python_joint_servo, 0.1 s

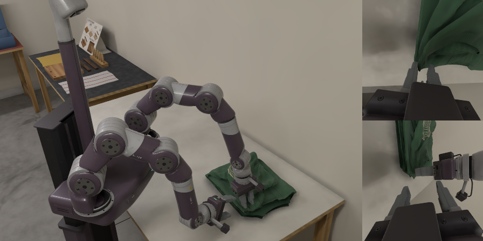R joints -24 36 70 66 -43 -60 -85, 432 118 154, 40 82 -42, 18 38 91, 60. L joints 3 45 37 80 -14 10 147, 483 222 95, 14 5 -99, 69 72 13, 24. Torso joints 839. Base. Camera 664 -891 1137, -32 80 -50, 94 34 -6
right.servo_j([-0.416, 0.637, 1.222, 1.153, -0.743, -1.042, -1.482])
right.gripper.move(0.060)
left.servo_j([0.054, 0.781, 0.647, 1.402, -0.247, 0.171, 2.560])
left.gripper.move(0.024)
torso.move(0.839)
base.move(0.000, 0.000, 0.000)

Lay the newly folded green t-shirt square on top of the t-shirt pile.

left.servo_j([0.064, 0.716, 0.615, 1.461, -0.189, 0.215, 2.475])
left.gripper.move(0.027)
